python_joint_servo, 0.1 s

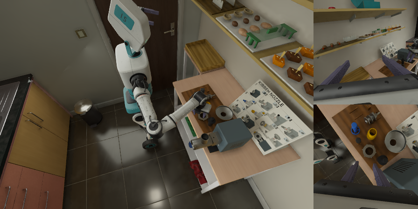R joints 63 88 -55 111 -86 85 -26, 408 -418 145, 18 13 -98, 76 -65 5, 56. L joints 43 73 52 139 -66 92 32, 279 268 523, 87 -47 -17, -48 -87 -6, 128. Torso joints 398. Base. Camera 81 -898 1075, 5 57 -82, 97 -22 -10
right.servo_j([1.091, 1.529, -0.961, 1.939, -1.493, 1.483, -0.460])
right.gripper.move(0.056)
left.servo_j([0.747, 1.270, 0.909, 2.420, -1.158, 1.609, 0.562])
left.gripper.move(0.128)
torso.move(0.398)
base.move(0.000, 0.000, 0.000)

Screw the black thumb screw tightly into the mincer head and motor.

right.servo_j([1.086, 1.344, -0.978, 1.945, -1.614, 1.569, -0.326])
left.servo_j([0.747, 1.269, 0.909, 2.420, -1.158, 1.609, 0.562])
